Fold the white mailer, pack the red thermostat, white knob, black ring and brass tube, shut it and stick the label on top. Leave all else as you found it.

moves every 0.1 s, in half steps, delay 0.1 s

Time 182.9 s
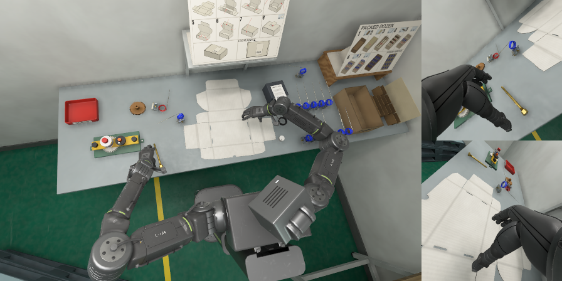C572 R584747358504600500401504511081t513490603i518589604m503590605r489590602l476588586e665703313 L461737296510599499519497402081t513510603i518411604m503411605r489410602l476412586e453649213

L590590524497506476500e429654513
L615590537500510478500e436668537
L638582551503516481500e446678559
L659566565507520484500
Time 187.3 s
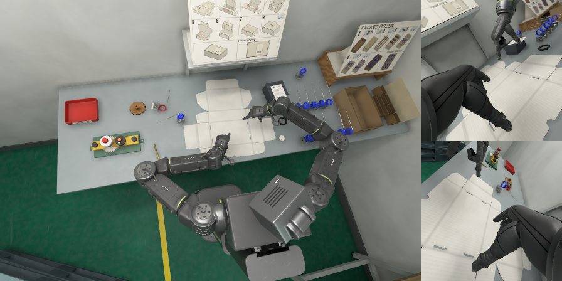C572 R584747358504600500401504511060t513489603i513588604m505537562r492534556l482532550e665702313 L549747323530593519481526405060t513511603i513412604m505463565r491466558l482469557e457716273

R502504498 L504502497498500500500t500498501i500502501r500500498l501499496
R502538498 L526526495488500502500t500493501i500507499
R502580498500502500500 L553556492476500504500t500490498i500512494m500500499
R502614498 L567584479t500488494i500512489
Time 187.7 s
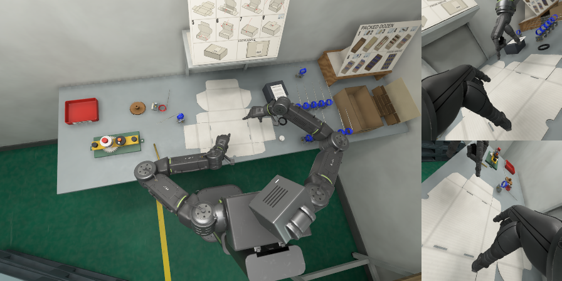C572 R584750358504600500401504511060t513489603i513588604m505537562r492534556l482532550e665705313 L551749323530594516480522405054t513507604i513418605m505464563r491466555l482467551e461718277

R502624500 L567600465i500511488e558568515
R502594498 L547614458498500500500i500503494e540570486
R499552496 L525620461i500503496e525564469
L509592472t499504490
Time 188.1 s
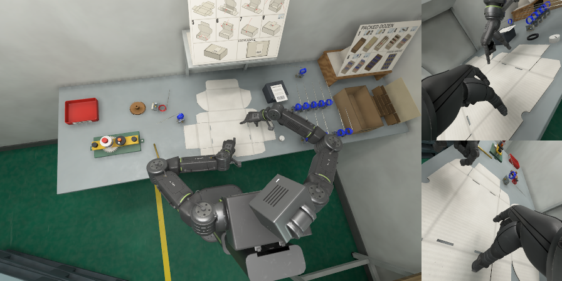C572 R585768358503600499401504512060t513489603i513588604m505537562r492534556l482532550e663711311 L561766318528595509480515403032t513491607i513430593m505464562r491466555l482467550e469729277

L501552484t499500488i500502499
hold
L500506498t500497494
Lt500497498
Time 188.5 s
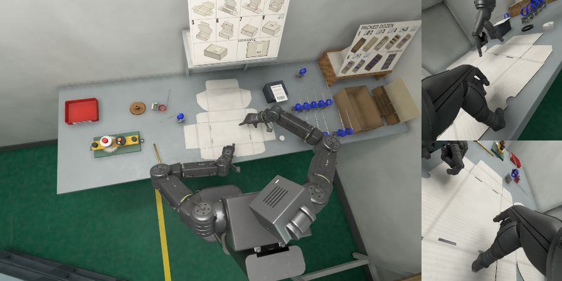C572 R585769358504600499401504512060t513489603i513588604m505537562r492534556l482532550e663712312 L561775316528595510480516403032t513492593i513432591m505464562r491466555l482467550e469732274

Lt500497500i501504499l500500499
Lt500501501i500501500
Lt500498500i500502500
L500496498t500499498i499498500
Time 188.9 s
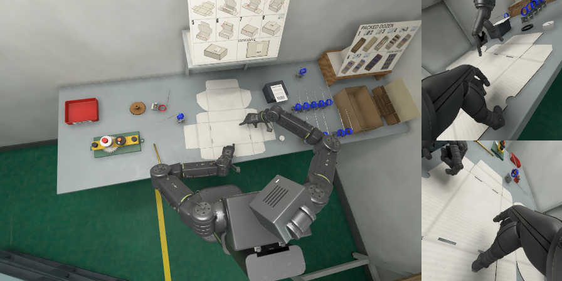C572 R585769358504600499401504512060t513489603i513588604m505537562r492534556l482532550e663712311 L561776316528595510480516403029t513490592i513434591m505464562r491466555l482467550e469732274

R498498498
Lt500500499i500498500
Ll500500501
R499498496
hold
